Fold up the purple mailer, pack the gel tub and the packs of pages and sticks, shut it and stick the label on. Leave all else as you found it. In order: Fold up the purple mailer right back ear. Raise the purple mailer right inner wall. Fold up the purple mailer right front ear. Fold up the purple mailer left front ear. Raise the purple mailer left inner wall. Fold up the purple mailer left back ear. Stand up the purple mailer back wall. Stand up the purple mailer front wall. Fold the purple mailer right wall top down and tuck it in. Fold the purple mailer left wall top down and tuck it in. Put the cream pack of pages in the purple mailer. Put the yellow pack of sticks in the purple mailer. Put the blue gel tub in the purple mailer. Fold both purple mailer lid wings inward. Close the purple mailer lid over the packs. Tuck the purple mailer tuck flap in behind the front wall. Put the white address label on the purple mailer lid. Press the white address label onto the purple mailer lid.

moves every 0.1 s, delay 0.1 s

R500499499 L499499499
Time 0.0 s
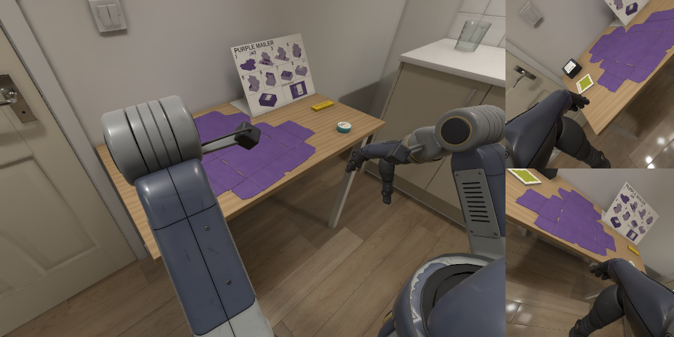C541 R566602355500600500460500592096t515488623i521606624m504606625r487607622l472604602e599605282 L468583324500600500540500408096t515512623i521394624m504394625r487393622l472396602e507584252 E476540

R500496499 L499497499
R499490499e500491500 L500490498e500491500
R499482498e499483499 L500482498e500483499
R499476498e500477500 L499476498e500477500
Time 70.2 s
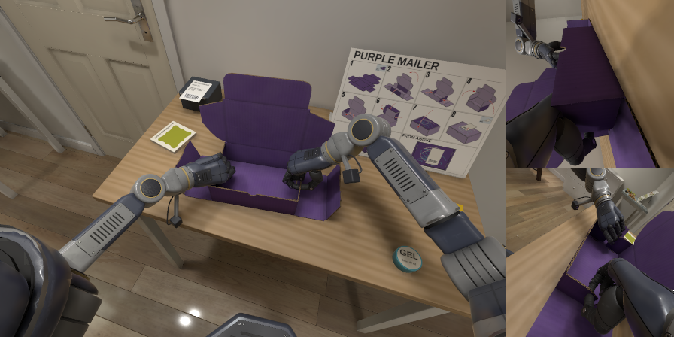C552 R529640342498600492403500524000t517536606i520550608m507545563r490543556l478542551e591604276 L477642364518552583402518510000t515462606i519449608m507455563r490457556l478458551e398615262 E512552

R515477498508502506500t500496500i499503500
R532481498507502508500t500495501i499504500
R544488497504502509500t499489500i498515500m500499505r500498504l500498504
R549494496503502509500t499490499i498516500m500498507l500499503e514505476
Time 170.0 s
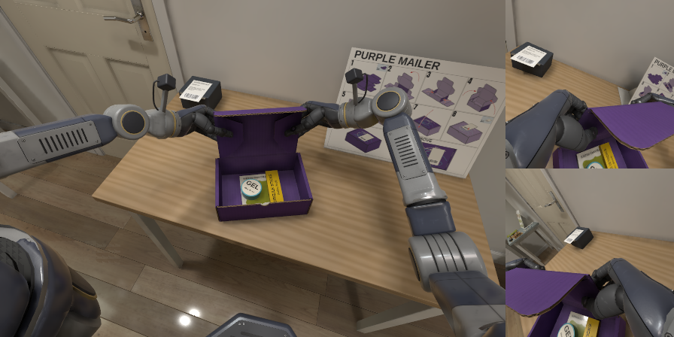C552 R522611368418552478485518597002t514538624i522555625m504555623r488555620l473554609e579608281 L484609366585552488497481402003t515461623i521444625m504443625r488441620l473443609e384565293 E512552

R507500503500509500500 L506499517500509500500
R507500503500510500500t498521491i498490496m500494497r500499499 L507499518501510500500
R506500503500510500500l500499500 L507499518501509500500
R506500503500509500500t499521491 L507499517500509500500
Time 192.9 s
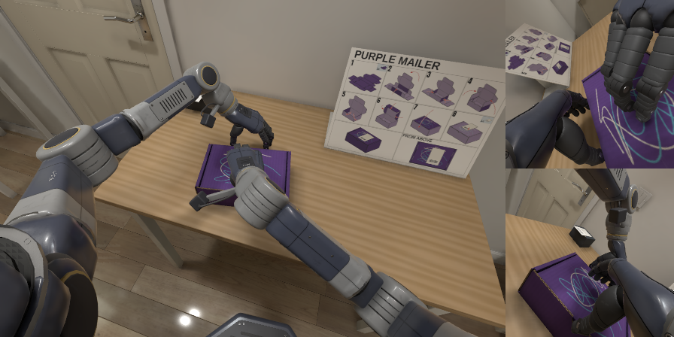C552 R488628342494596527480473594084t515497624i521596626m504596625r487597622l472597606e557624269 L497635374500600500400500508076t515498624i521408625m504408625r488407621l472406607e422583320 E512552

R500509502490500497500
R500504504496500499500
R501501504 L501499498
R502499504 Li499499501
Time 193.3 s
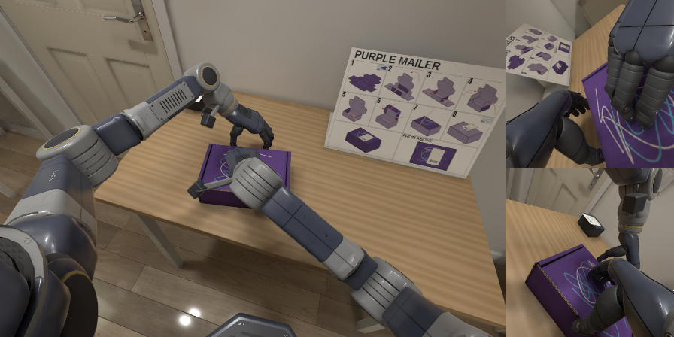C552 R488631343497598517480483596084t515497624i521596626m504596625r487597622l472597606e556621273 L497635374500600500400500508075t515498624i521409625m504408625r488407621l472406607e422583320 E512552

R502499504500500500500
R502500504
Rt499503501
Rt499505501 Li501500500
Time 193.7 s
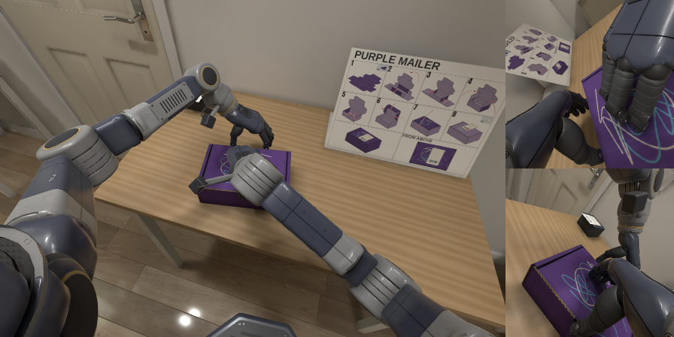C552 R489631345497599517480483596088t516493624i521596626m504596625r487597622l472597606e556621274 L497635374500600500400500508076t514498624i520407626m504408625r488407621l472406607e422583320 E512552

Rt498506501
Rt498507501
Rt498508501 Li501501500
R501499500
R501498501t497509501
R501497501
R501497500t497509501 Li501500500
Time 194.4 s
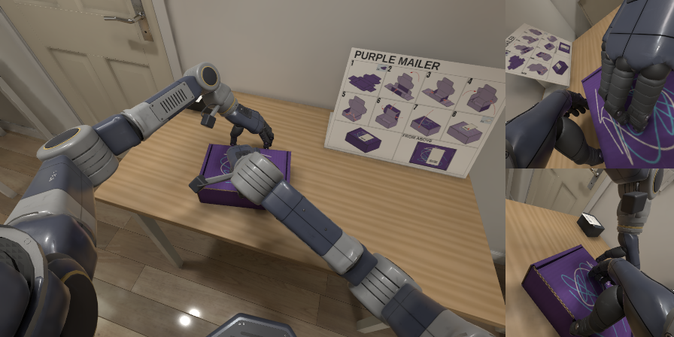C552 R489630345497599516480483596086t516495624i521596626m504596625r487597622l472597606e555620275 L497635375500600500400501508076t514499624i521408626m504408625r488407621l472406607e423583320 E512552

R501497500 Lt502501501
R501496500t497509501
R501496500
R501496500t497509501 Lt503500500i502500500
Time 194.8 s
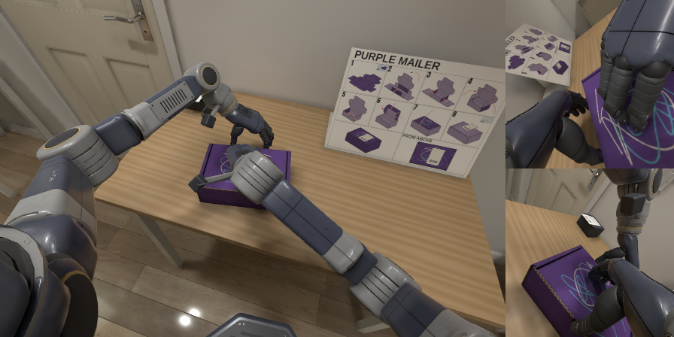C552 R489630345497599517480483596085t516496624i521596626m504596625r487597622l472597606e555620275 L497635375500600500400501507077t514499625i521408625m504408625r488407621l472406607e422583320 E512552

hold
Rt497509501
Lt503499499
Rt496510501
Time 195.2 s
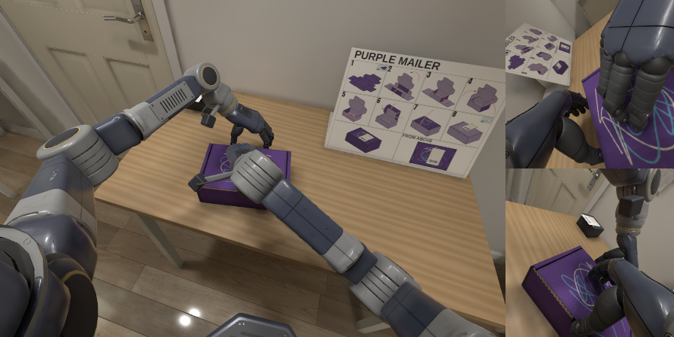C552 R489629345497599517480483596085t516496624i521596626m504596625r487597622l472597606e555620275 L497635375500600500400500507076t514499625i521408625m504408625r488407621l472406607e423583320 E512552

hold
R501497501
R501496501 Lt503501500i501501500
R501496501
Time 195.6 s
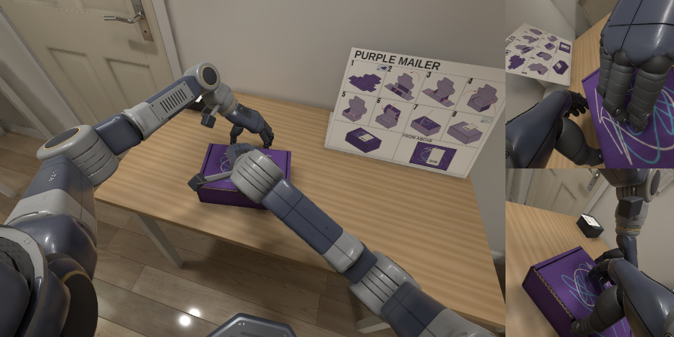C552 R489629345497599516480483596085t515497624i521596626m504596625r487597622l472597606e555620275 L497635375501600500400501507075t515498624i521407625m504408625r488407621l472406607e423583320 E512552

R501496501
R501496501t497510501
R502496501 Lt504501501
Rt497511501
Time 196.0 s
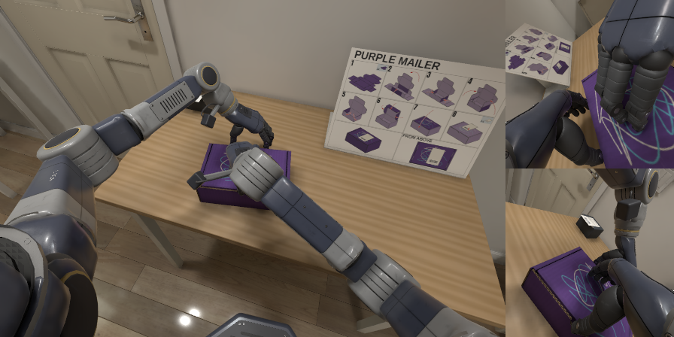C552 R488628345497599516480483597085t515497624i521596626m504596625r487597622l472597606e555619276 L497635375501600500400501507075t515498624i521408625m504408625r488407621l472406607e423583320 E512552

hold
Li501500500
hold
R501498500
R501494499
R501489499 Lt504501500
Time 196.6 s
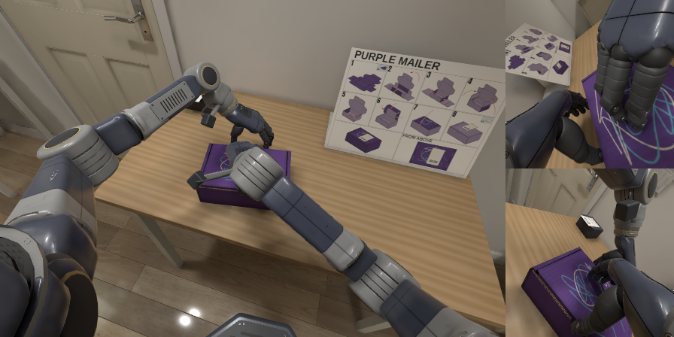C552 R489627345497599516480483597084t515497624i521596626m504596625r487597622l472597606e555619276 L497635375500600500400500507076t515499625i521408625m504408625r488407621l472406607e423583320 E512552

R502489504
R502492510
R503497513
R503501512
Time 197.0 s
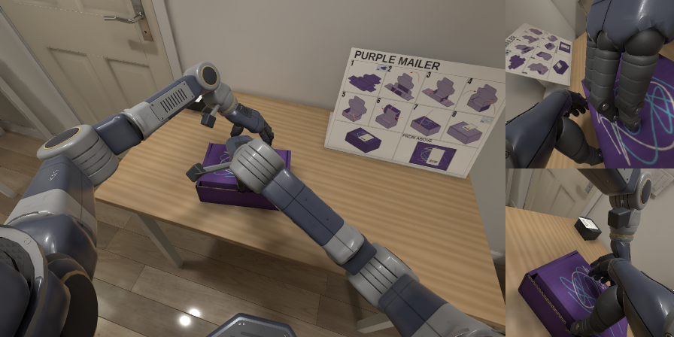C552 R489624348497599516480484597089t516492623i521596626m504596625r487597622l472597606e554617279 L497635375500600500400500507076t514499625i520408625m504408625r488407621l472406607e423583321 E512552

R503502508t495517502 Lt506501500
R503502505t494519502
R503502504t494522502 Li503500501
R503503504t493523502 Lt508501500
